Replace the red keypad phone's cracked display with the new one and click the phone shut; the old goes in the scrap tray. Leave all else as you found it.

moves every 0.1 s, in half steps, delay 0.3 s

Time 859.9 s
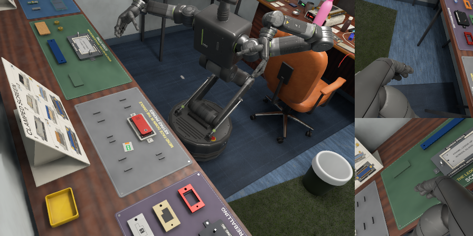C546 R458666555516549415408540505096t515488623i521606624m504606625r487607622l472604602e466677659 L599654491425563478444458571096t515512623i521394624m504394625r487393622l472396602e693636533

hold
B501502499
B505507497
L501500497 B511514495
R501500493 B517520493
B522527490
B527533487
B531538486
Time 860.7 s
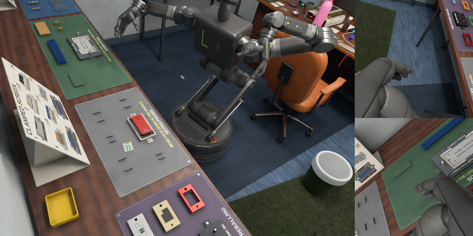C546 R458666553515549414408540506096t515488623i521606624m504606625r487607622l472604602e467677657 L598654487425563479444458571096t515512623i521394624m504394625r487393622l472396602e693636529

B534542484
B537546483
B540549481
B543552480
B543552480
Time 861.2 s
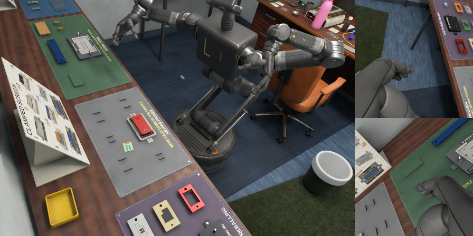C546 R459666533511549414409540511096t515488623i521606624m504606625r487607622l472604602e472677638 L595654460424563483448458574096t515512623i521394624m504394625r487393622l472396602e692636500

B544553480
B543553480
B542551481
B540549481
B538547482
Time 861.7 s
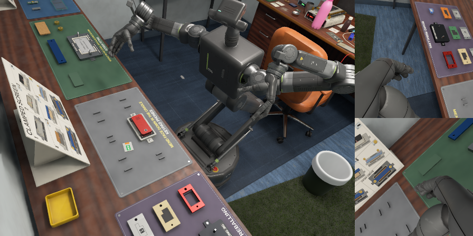C546 R457666506504549413410540518096t515488623i521606624m504606625r487607622l472604602e478677611 L587654423423563489454458578096t515512623i521394624m504394625r487393622l472396602e688636456

B535543484
B532539485
B528534487
B523528489
B517522492
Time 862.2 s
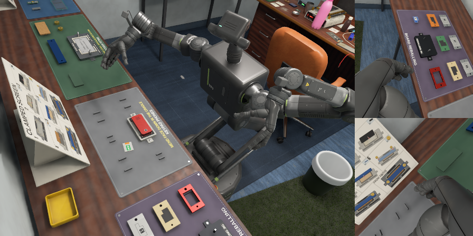C546 R454666482498550413411539524096t515488623i521606624m504606625r487607622l472604602e483677585 L578654390422563494459457581096t515512623i521394624m504394625r487393622l472396602e680636416

B512516494
B507508497
hold
hold
hold
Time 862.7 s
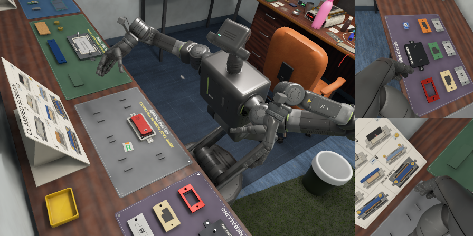C546 R452666471495550413412539527096t515488623i521606624m504606625r487607622l472604602e484677571 L573654374422563497462457582096t515512623i521394624m504394625r487393622l472396602e675636394

hold
hold
hold
hold
hold
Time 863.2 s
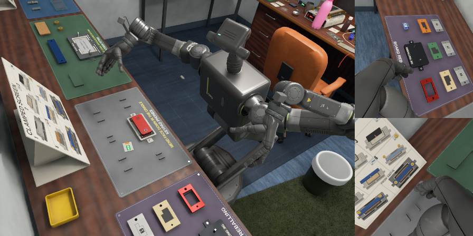C546 R452666471495549413412540527096t515488623i521606624m504606625r487607622l472604602e484677570 L573654375422563497462458582096t515512623i521394624m504394625r487393622l472396602e675636393

B500502499
B500510495
B500522489
B500536482
B500546477
B500555472
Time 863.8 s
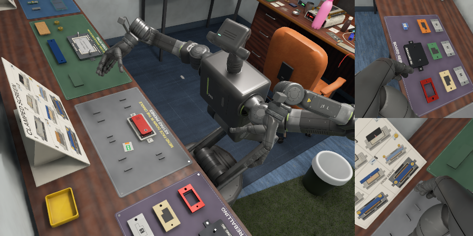C546 R452666472495549413413540528096t515488623i521606624m504606625r487607622l472604602e485677569 L572654374422563497463458583096t515512623i521394624m504394625r487393622l472396602e675636391

B501561469
B500562470
B500559471
B500554473
B501547475
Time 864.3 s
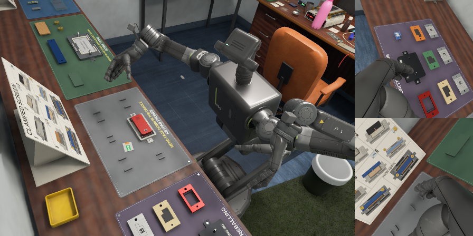C546 R464666462487549414416540536096t515488623i521606624m504606625r487607622l472604602e506676555 L574654354423563504470458586096t515512623i521394624m504394625r487393622l472396602e681640361

B501537481
B500526487
B499513493
hold
hold
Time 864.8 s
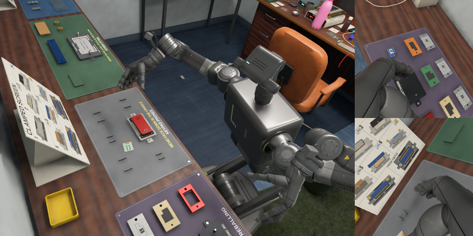C546 R477666450478549416419540544096t515488623i521606624m504606625r487607622l472604602e528676540 L577654331423563512479457588096t515512623i521394624m504394625r487393622l472396602e683639329

hold
hold
hold
hold
hold
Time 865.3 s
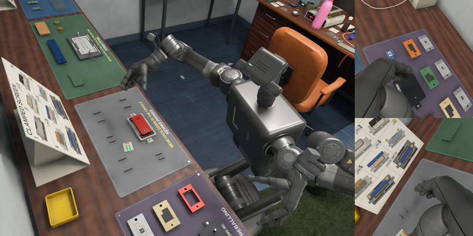C546 R479666450477549416420540545096t515488623i521606624m504606625r487607622l472604602e531676538 L577654331423563513480458588096t515512623i521394624m504394625r487393622l472396602e683639326

hold
hold
hold
hold
Ri501500500r500489501l500498501
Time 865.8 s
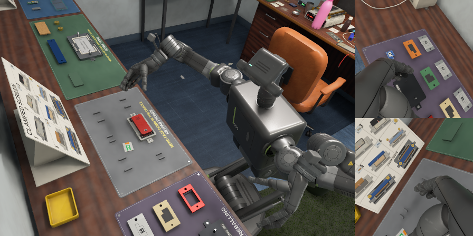C546 R479666449477549416420540545096t515488623i521606624m504606625r487607622l472604602e531676538 L577654330423563513480458588096t515512623i521394624m504394625r487393622l472396602e683639325

Ri502500500m501500500r500458494l502476507 L505502497
Ri502500500m502500500r502437467l506446496
Rm502500500r503450448l507440468
Rl505462455
Rl501489465
Rl500500486
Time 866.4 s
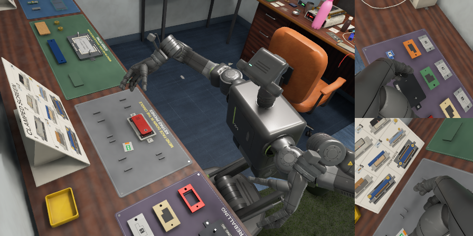C546 R479666449477549416420540545096t515488623i523605624m505606625r488561613l474576609e531676538 L577654330423563513480458588096t515512623i521394624m504394625r487393622l472396602e683639325

Ri500498501r500501495l500501494
R504502498503498501500t500506501i500491501m500494500
R505504496506494504500t500511501i500486501m500488500
R506510493511486506500t500512501i501488500m500488500
R507516492519480507500t500513500i501490500m500488500
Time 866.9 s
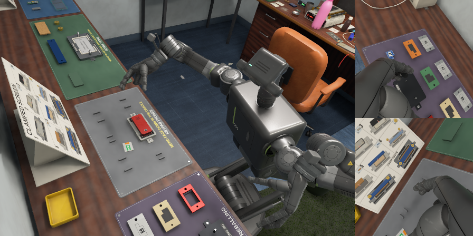C546 R479666449477549416420540545096t515488623i523605624m506606625r490540569l478538562e531676538 L577654330423563513480458588096t515512623i521394624m504394625r487393622l472396602e683639325

R509520491521476508500t500512500i500496500m500488500
R510522489522474510500t500506500i500496500m500495500
R507522488523474511500t500504500i500496500m500496500
R507522488525474510500t500510500i500495500m500496500r500500499l500501499
R510522489524474509500t500502500i500498500m500498500
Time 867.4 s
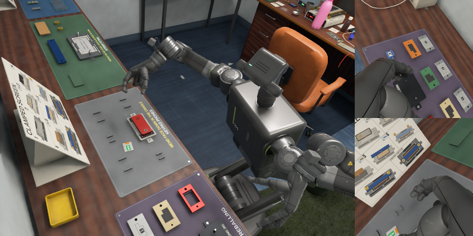C546 R480670448486559420412530537067t515506624i524587626m506588625r490540566l479539560e531677538 L577654330423563513480458588096t515512623i521394624m504394625r487393622l472396602e683639325

R510522489524474509500t500509499i500495499m500495499
R510522489522474510500t500496500i500501500m500501500l501500501
R509522487522474510500r500500501
R509524487525474510500
R510522489525474510500
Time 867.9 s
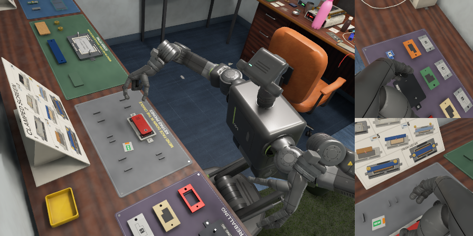C546 R482677446499575434403515519054t515514624i524582625m506583625r490540566l478540559e529678536 L577654330423563513480458588096t515512623i521394624m504394625r487393622l472396602e683639325

R510522489524474509500
R509522487522474510500
R509522487522474510500
R512524488524474509500
R512524488525474510500
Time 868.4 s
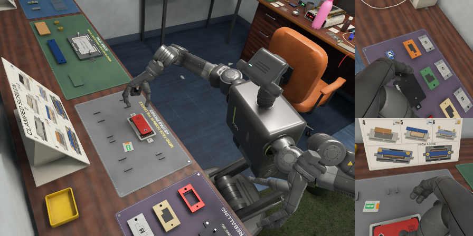C546 R484684444506588453400505496059t515510624i524584626m506584625r490540566l479539560e526679533 L577654330423563513480458588096t515512623i521394624m504394625r487393622l472396602e683639325

R512524488523474511500
R511522486522474510500
R512524488524474509500
R512524488524474509500
R512524488522476510500
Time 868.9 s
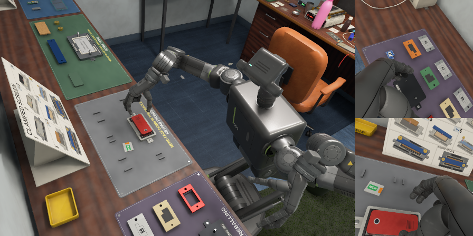C546 R486691442506597475404499472059t515510624i524584626m506584625r490540566l479539560e523680529 L577654330423563513480458588096t515512623i521394624m504394625r487393622l472396602e683639325

R510518489518480509500e497500493
R507512492511486506500e500498500
R505506496506492504500
hold
hold
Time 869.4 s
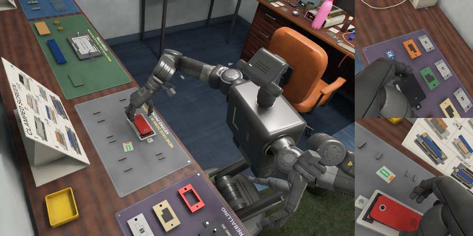C546 R488698440501600497413500450059t515510624i524584626m506584625r490540566l479539560e519680524 L577654330423563513480458588096t515512623i521394624m504394625r487393622l472396602e683639325

hold
hold
R505498497
R507498497
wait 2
R504502498
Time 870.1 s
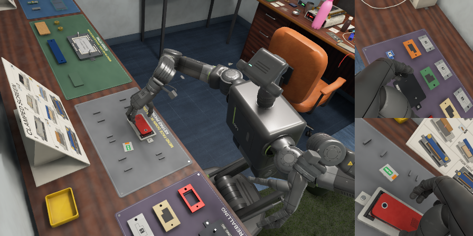C546 R489698439500600500415500447059t515510624i524584626m506584625r490540566l479539560e519680524 L577654330423563513480458588096t515512623i521394624m504394625r487393622l472396602e683639325

R505516496502500499500
R504532494
R503536492500498500500
R502534495500498500500
R504526498
R504518498
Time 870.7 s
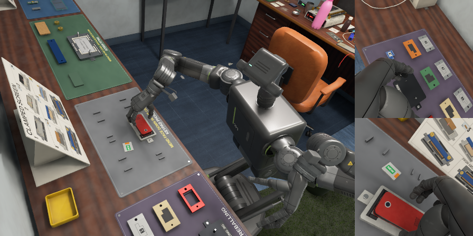C546 R489702439500600500415500447059t515510624i524584626m506584625r490540566l479539560e519681524 L577654330423563513480458588096t515512623i521394624m504394625r487393622l472396602e683639325

R504508498
hold
hold
R504500498
R504498498m501500500
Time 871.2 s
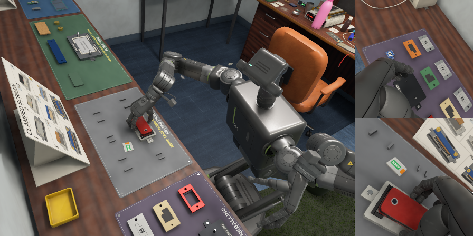C546 R489708438500600500416500446059t515510624i524584626m506584625r490540566l479539560e520684525 L577654330423563513480458588096t515512623i521394624m504394625r487393622l472396602e683639325

R504496498
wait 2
Rt500503500i500498500m500497500
Rt500505500i500496500m499495500
Rt500505500i500495500
Rt500504500i500495500m500495500
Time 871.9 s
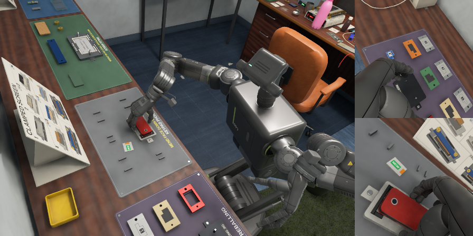C546 R489707438500600500416500446059t515510624i524584626m507584625r490540566l479539560e520684525 L577654330423563513480458588096t515512623i521394624m504394625r487393622l472396602e683639325

Rt500504500i500495500m500495500
Rt500504500i500495500m500495500
Rt500504500i500499500m500501500
R504500498t500505499i500497499m500497499r500500499l500500499
Rt501518496i499490498m500491497r500500497l500500497
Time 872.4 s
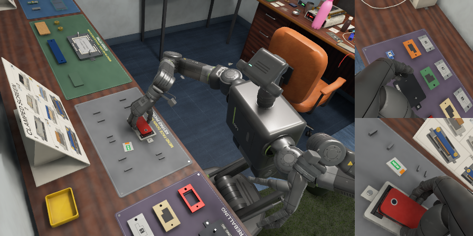C546 R489707438500600500416500446046t515516624i524577626m506577625r490540566l479539560e520684525 L577654330423563513480458588096t515512623i521394624m504394625r487393622l472396602e683639325

Rt502530492i498484497m500484496
Rt503532490i498482496m499483495r500500497l500500497
Rt503533490i498481496m499482495r500500497l501500498
Rr500500497l501501498
Rr500500497l501501498
Rr500500497l500500498
hold
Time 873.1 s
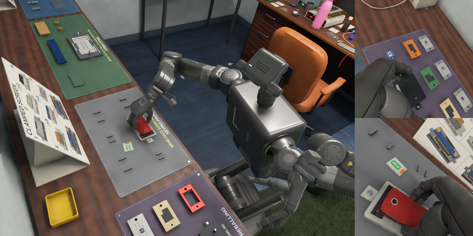C546 R489708438500600500416500446042t515519624i523576625m506576625r490540562l479540556e520684525 L577654330423563513480458588096t515512623i521394624m504394625r487393622l472396602e683639325

R507500501r500501497l500500498
R510500502
R513500505
R519500509r499501499l500501499
R522500510
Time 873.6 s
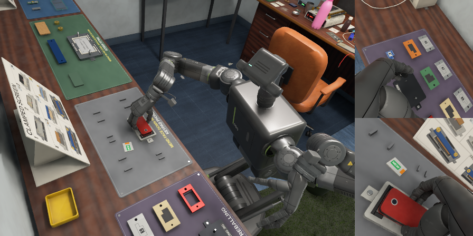C546 R489708438500600500416500446042t515519624i523576625m506576625r491540558l479540553e520684525 L577654330423563513480458588096t515512623i521394624m504394625r487393622l472396602e683639325

R523502511t502529491i498477495m499478493r499501499l500501499
R525504510t502526492r500502499l500501499
R525506510t503527491i498476496m500477494
R522506510
hold
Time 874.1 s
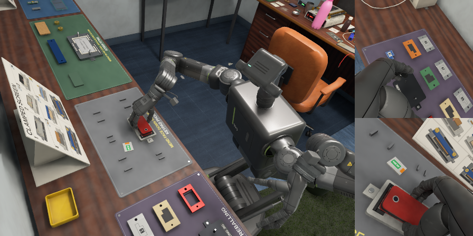C546 R491707439499600499415499447042t515525623i524581626m506581626r490542556l478541552e521683527 L577654329423563513480458588096t515512623i521394624m504394625r487393622l472396602e683639326

hold
hold
R505508497t503522493i498475496m498473493
R497506493t502518494i498477496m498475494
R490504489t503516496i498479497m499479495
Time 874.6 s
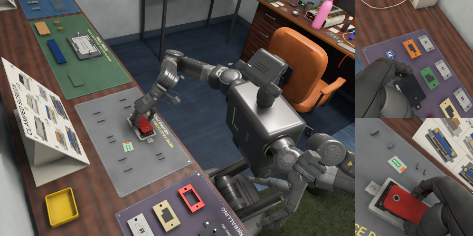C546 R492706440498600499415498447042t515527623i524584626m507586627r490543556l478542551e522683528 L577654330423563513480458588096t515512623i521394624m504394625r487393622l472396602e683639326

R488500488t503516495i498484497m500483496
R491488491t503517496i499488498m500488497
R496474497t502518496m500491498
R494464511t501518496
R484464527m499492498
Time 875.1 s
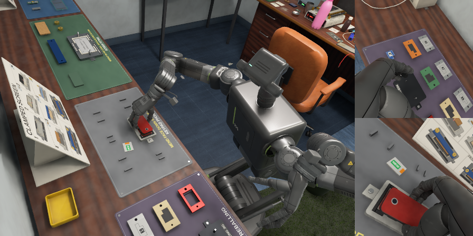C546 R490707439500600500416500446042t515520624i524577626m507578626r490543556l478542551e521684525 L577654330423563513480458588096t515512623i521394624m504394625r487393622l472396602e683639326

R468476550t501517497i499491499
R455492570
R447500585e550490560
R445500590t501518496
R446498587m500493499
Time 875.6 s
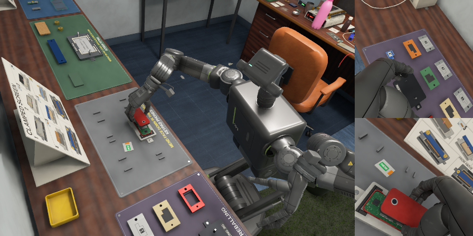C546 R485699445500600501416500446043t515519624i524577625m506577626r490543556l478542551e522680528 L577654329423563513480458588096t515512623i521394624m504394625r487393622l472396602e683639325

R449500579
R462508560
R477520540
R491528518
R500530504
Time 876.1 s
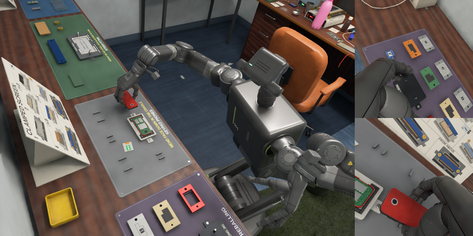C546 R470699468501600500416501446043t514520624i524577626m506578626r490543556l478542551e533678540 L577654330423563513480458588096t515512623i521394624m504394625r487393622l472396602e683639325

R504520498
hold
hold
hold
R505506497501504502500
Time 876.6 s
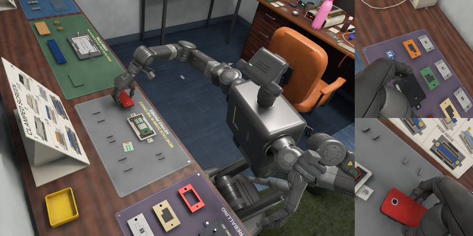C546 R466706474500600500416501446043t514520624i524577626m507578626r490543556l478542551e537679543 L577654330423563513480458588096t515512623i521394624m504394625r487393622l472396602e683639325

R505514497502506504500
R506518499502504504500
R504518500
R504512498
Rt501513497i499493499m500494499
Rt500504500i500498500m500498500
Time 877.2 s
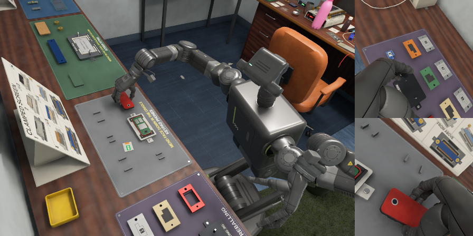C546 R466709474498600501414499449043t514520624i524577626m507578626r490543556l478542551e538679544 L577654330423563513480458588096t515512623i521394624m504394625r487393622l472396602e683639325

R504500498t500499500i500501500m500501500
Rt500499500i500501500m500501500
Rt500499500i500502500m500502500
Rt500498500i500502500m500502500
Rt500493500i500505500m500505500r500499501l500499501
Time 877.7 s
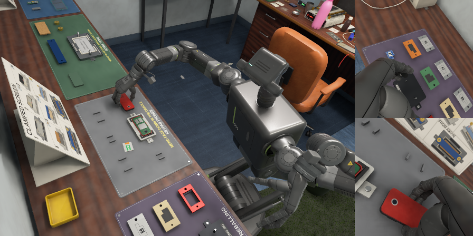C546 R466710474498600501414499449045t514518624i524578626m507579626r490543556l478542551e538679544 L577654330423563513480458588096t515512623i521394624m504394625r487393622l472396602e683639325

Rt501493500m500504499r500499502
Rr500498506l501498505
Rm500500499r500499504l500499503
Ri499500500r500499506l501499506
Rr500499505
Rl501499504
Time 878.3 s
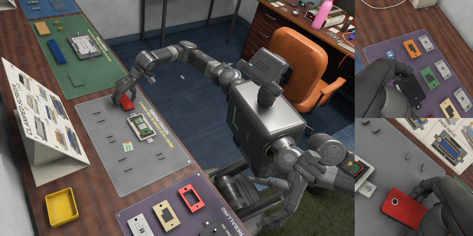C546 R467711474498600501414499449058t514511624i524584626m507584625r490542558l478541553e538679544 L577654330423563513480458588096t515512623i521394624m504394625r487393622l472396602e683639325

hold
Rr500500501
hold
R501494497
R502488499
R504476498
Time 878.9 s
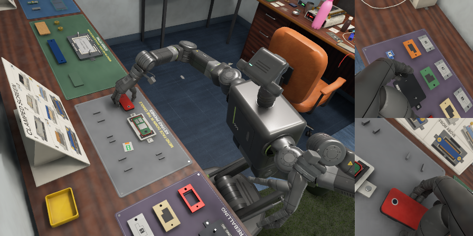C546 R467711474498600501414499449058t515510624i524584626m507584625r490540566l479539560e538679544 L577654330423563513480458588096t515512623i521394624m504394625r487393622l472396602e683639325

R504464498
R503458496
R504462498
R504476498
hold
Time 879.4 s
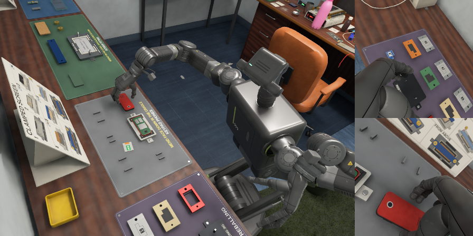C546 R466705474498600501414499449058t515510624i524584626m507584625r490540566l479539560e537679544 L577654330423563513480458588096t515512623i521394624m504394625r487393622l472396602e683639325

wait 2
Rt500499500i500501500m500499500
R504498498t500495501i498506501m499489497
Rt500487501i495514500m498468479
Rt501482499i494518498m499463461
Rt501484498i494514497m501475457
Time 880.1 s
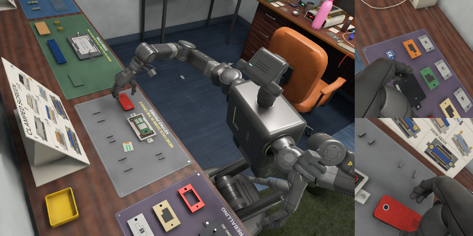C546 R466701474498600501414499449059t515510624i524584626m507584625r490540566l479539560e536678543 L577654330423563513480458588096t515512623i521394624m504394625r487393622l472396602e683639325

Ri496508498m501491475
Rm501498491
Rm500500495
hold
R508498489t500505501i500495502
